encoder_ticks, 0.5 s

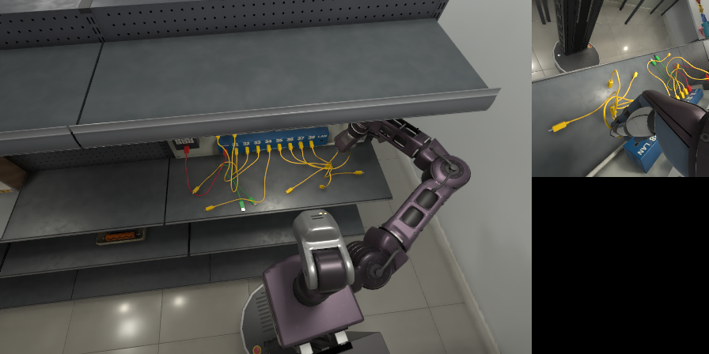R joints 121 65 -120 93 112 -78 -82, 474 -341 1209, 25 -39 -88, -16 88 -44, 0, tips 13 33 106, 18 41 105, 3 42 107, -11 38 102, -23 40 92. Torso joints 836. Base. Camera 4 100 2001, 48 -13 -87, -28 -96 -1
3429,2791,681,3105,3317,1163,1109,0,13,33,106,18,41,105,3,42,107,-11,38,102,-23,40,92,836,0,0,2048

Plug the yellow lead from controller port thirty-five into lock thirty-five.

3425,2802,696,3097,3350,1170,1113,0,14,57,97,16,31,100,4,35,103,-11,38,102,-23,40,92,836,0,0,2048
